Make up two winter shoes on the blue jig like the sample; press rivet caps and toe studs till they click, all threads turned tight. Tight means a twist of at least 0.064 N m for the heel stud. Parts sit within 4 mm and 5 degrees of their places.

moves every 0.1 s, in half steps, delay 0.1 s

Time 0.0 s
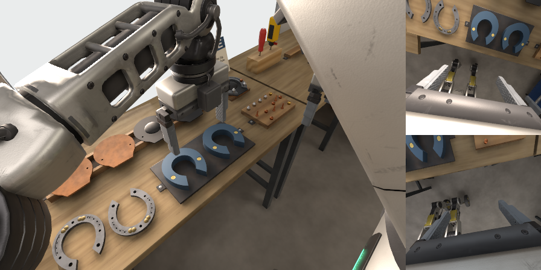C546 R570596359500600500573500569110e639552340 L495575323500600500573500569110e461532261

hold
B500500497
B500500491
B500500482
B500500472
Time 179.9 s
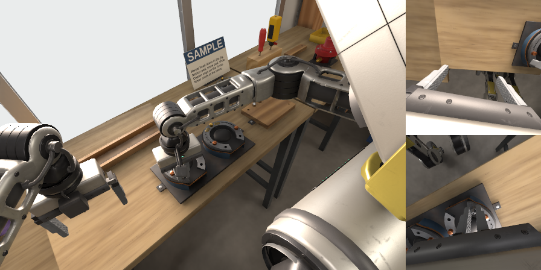C546 R479630336500600500407500463013e545571364 L439606298500600500584500554110e437564227

R500500500500608500500
R500500500500608500500
R500500500500606500500
R500500500500598500500
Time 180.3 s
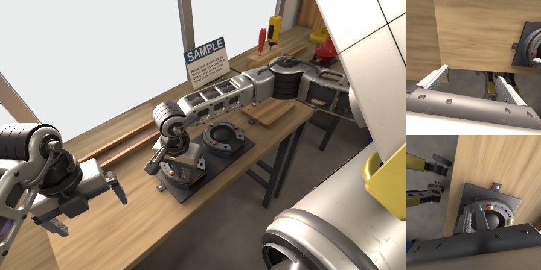C546 R479631336500600500409500542013e545571364 L439606298500600500584500554110e437564227

R500500500500562500500
R500500500500522500500
hold
hold
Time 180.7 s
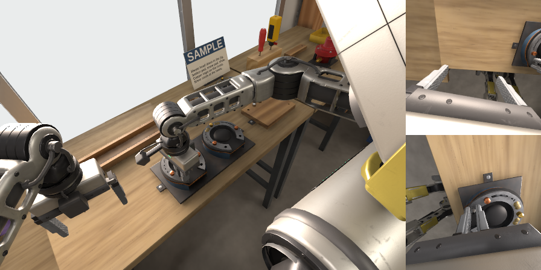C546 R479631336500600500431500572013e545572364 L439606298500600500584500554110e437564227

R500500500500500500510
R500500500500500500509
hold
hold
R500500500500476500500
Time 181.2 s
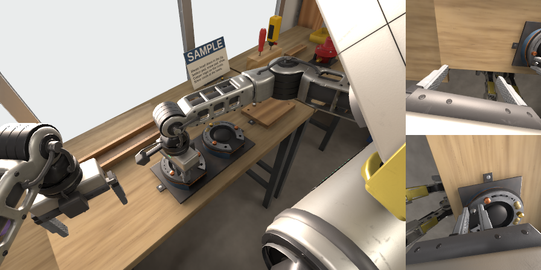C546 R479631336500600500431500572022e545572364 L439606298500600500584500554110e437564227

R500500500500434500500
R500500500500404500500
R500500500500394500500
R500500500500394500500
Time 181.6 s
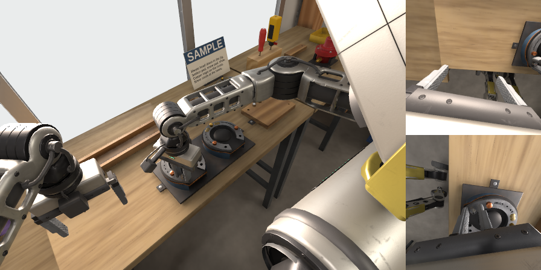C546 R479631336500600500407500537022e545571364 L439606298500600500584500554110e437564227

R500500500500394500500
R500498500500392500500
R500498500500392500500
R500500500500394500500
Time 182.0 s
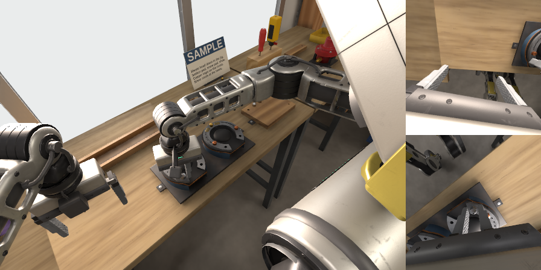C546 R479630336500600500409500459022e545571364 L439606298500600500584500554110e437564227

R500502500500394500500
R500500500500394500500
R500500500500394500500
R500500500500394500500
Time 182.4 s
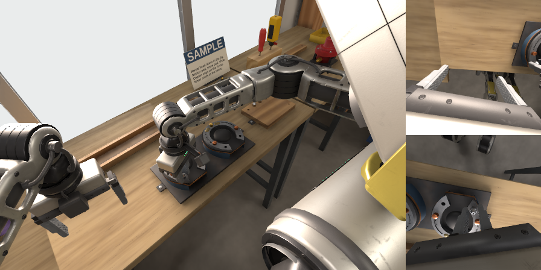C546 R479630336500600500467500406022e545571364 L439606298500600500584500554110e437564227

R500500500500394500500
R500500500500394500500
R500500500500392500500
R500500500500392500500
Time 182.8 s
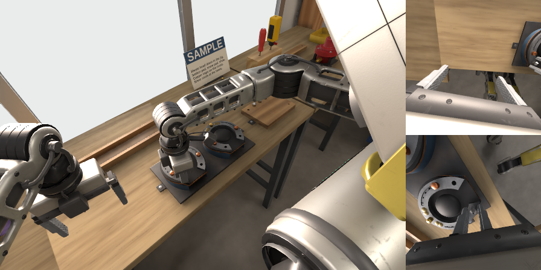C546 R479630336500600500545500410022e545570364 L439606298500600500584500554110e437564227

R500500500500394500500
R500500500500394500500
R500500500500394500500
R500500500500394500500
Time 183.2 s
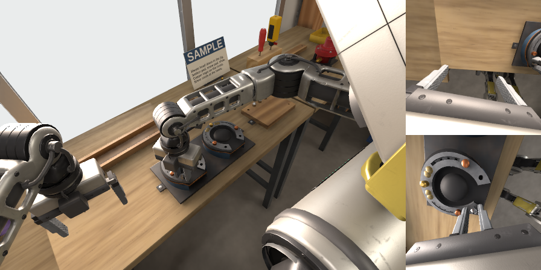C546 R479630336500600500596500471022e545570364 L439606298500600500584500554110e437564227

R500500500500394500500
R500500500500394500500
R500500500500394500500
R500500500500392500500
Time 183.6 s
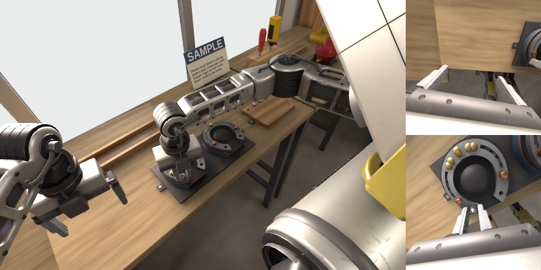C546 R479630336500600500588500548022e545570364 L439606298500600500584500554110e437564227

R500500500501392498500
R500500500501418498500
R500500500500460500500
hold
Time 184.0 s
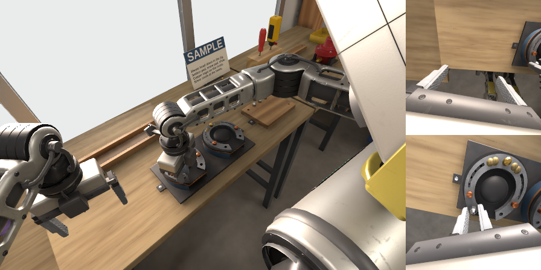C546 R479630336500600500532500595022e545570364 L439606298500600500584500554110e437564227

hold
R500500500500502500478
hold
hold
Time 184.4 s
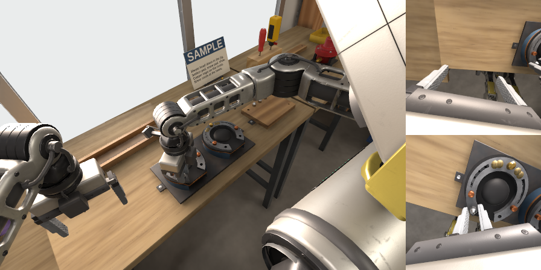C546 R479630336500600500528500596020e545570364 L439606298500600500584500554110e437564227

hold
R500500500500508500500
R500500500500544500500
R500500500500584500500
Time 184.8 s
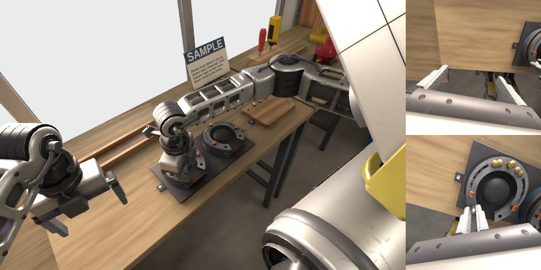C546 R479630336500600500530500595013e545570364 L439606298500600500584500554110e437564227

R500500500500602500500
R500500500500606500500
R500500500500606500500
R500500500500606500500
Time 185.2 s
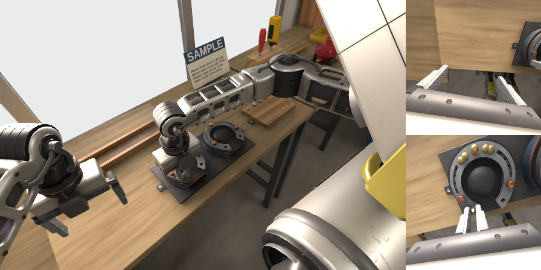C546 R479630336500600500585500553013e545570364 L439606298500600500584500554110e437564227

R500500500500608500500
R500500500500608500500
R500500500500606500500
R500500500500606500500
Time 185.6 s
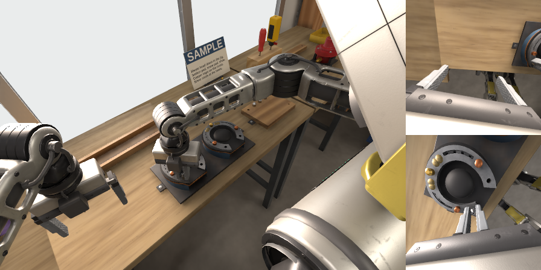C546 R479631336500600500597500475013e545570364 L439606298500600500584500554110e437564227

R500500500500606500500
R500500500500606500500
R500500500500608500500
R500500500502608501500e502510501
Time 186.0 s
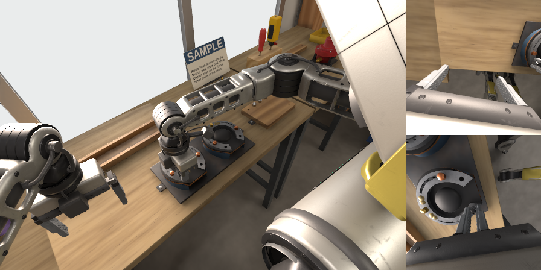C546 R479631336500600500550500413013e545570364 L439606298500600500584500554110e437564227

R500500500502606501500
R500500500500606500500
R500500500500606500500
R500500500500606500500
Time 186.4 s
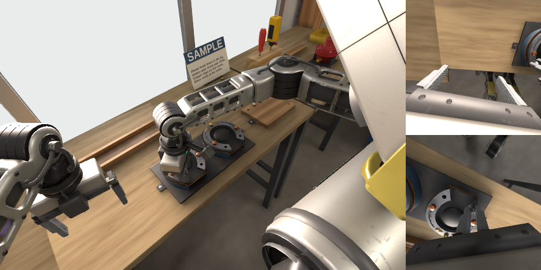C546 R479631336500600500471500404013e545571364 L439606298500600500584500554110e437564227

R500500500500608500500
R500500500500608500500
R500500500500606500500
R500500500500606500500
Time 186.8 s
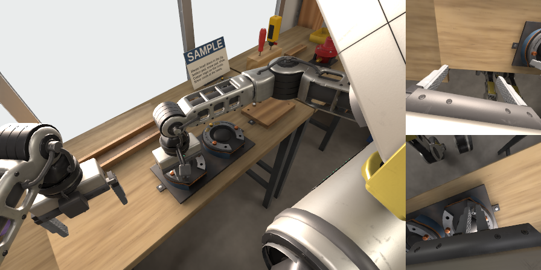C546 R479631336500600500411500455013e545571364 L439606298500600500584500554110e437564227

R500500500500606500500
R500500500500606500500
R500500500500608500500
R500500500500600500500
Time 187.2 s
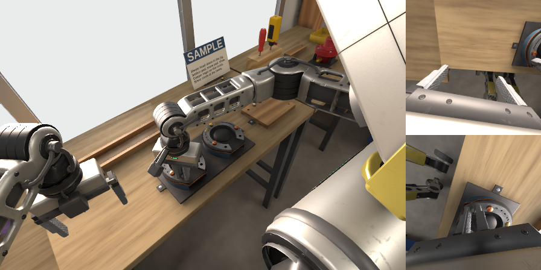C546 R479631336500600500405500532013e545572364 L439606298500600500584500554110e437564227

R500500500500562500500
R500500500500522500500
hold
hold
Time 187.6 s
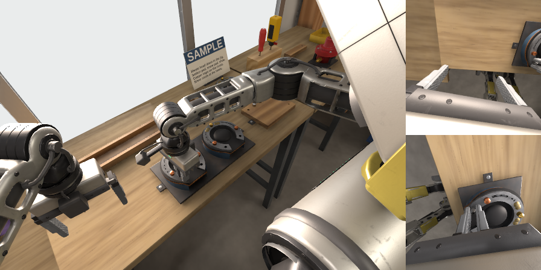C546 R479631336500600500431500573013e545572364 L439606298500600500584500554110e437564227

R500500500500500500510
R500500500500500500509
hold
hold
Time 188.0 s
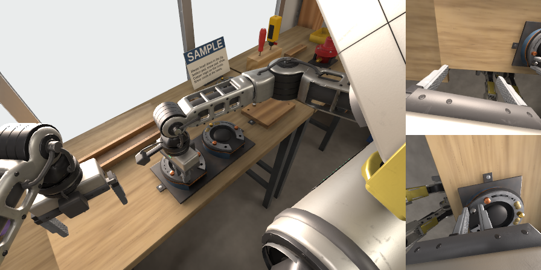C546 R479631336500600500431500573022e545572364 L439606298500600500584500554110e437564227

R500500500500492500500
R500500500500458500500
R500500500500420500500
R500500500500402500500
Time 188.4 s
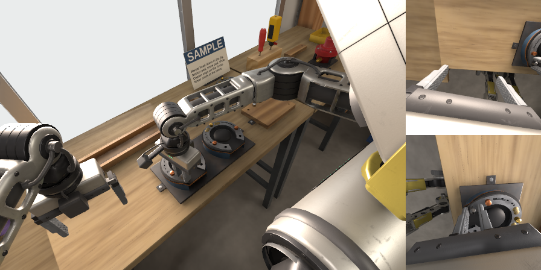C546 R479631336500600500417500556022e545572364 L439606298500600500584500554110e437564227

R500500500500400500500
R500500500500400500500
R500500500500400500500
R500500500500398500500
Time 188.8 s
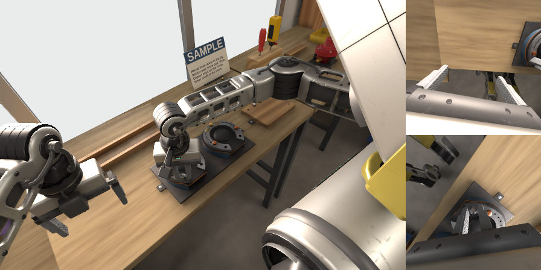C546 R479631336500600500401500484022e545571364 L439606298500600500584500554110e437564227

R500500500500398500500
R500500500500400500500
R500500500500400500500
R500500500500400500500
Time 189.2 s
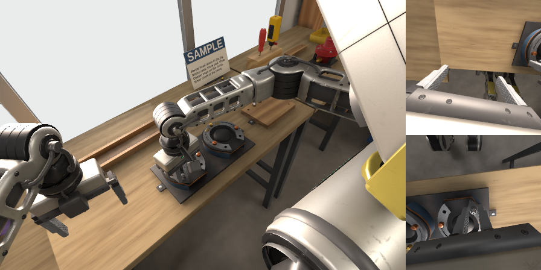C546 R479631336500600500440500420022e545571364 L439606298500600500584500554110e437564227

R500500500500400500500
R500500500500398500500
R500500500500398500500
R500500500500400500500
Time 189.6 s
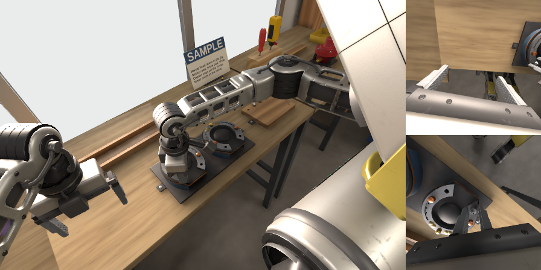C546 R479631336500600500512500401022e545571364 L439606298500600500584500554110e437564227

R500500500500400500500
R500500500500400500500
R500500500500400500500
R500500500500400500500
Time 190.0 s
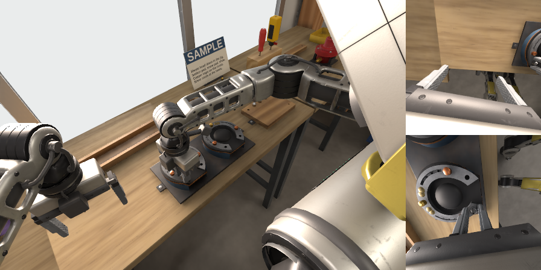C546 R479631336500600500577500436022e545570364 L439606298500600500584500554110e437564227

R500500500500398500500
R500500500500398500500
R500500500500406500500
R500500500500442500500
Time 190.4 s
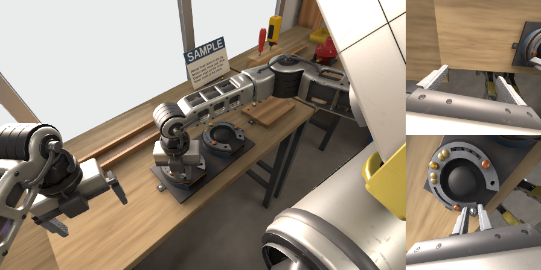C546 R479631336500600500600500507022e545570364 L439606298500600500584500554110e437564227

hold
hold
hold
R500500500500500500478
hold
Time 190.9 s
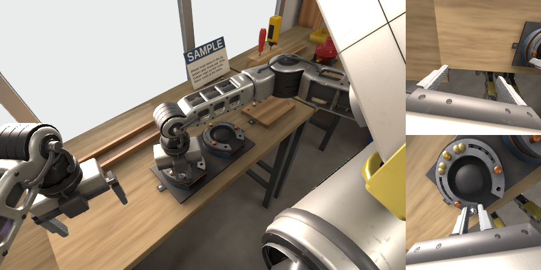C546 R479631336500600500597500523022e545570364 L439606298500600500584500554110e437564227

hold
hold
R500500500500524500500
R500500500500566500500
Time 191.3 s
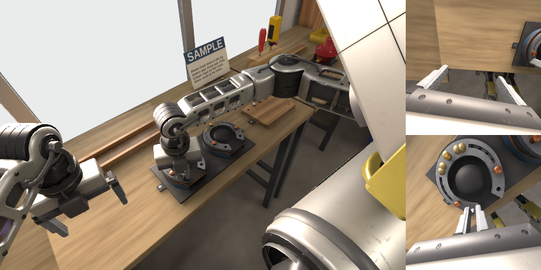C546 R479631336500600500598500521013e545570364 L439606298500600500584500554110e437564227

R500500500500596500500
R500500500500604500500
R500500500500604500500
R500500500500606500500
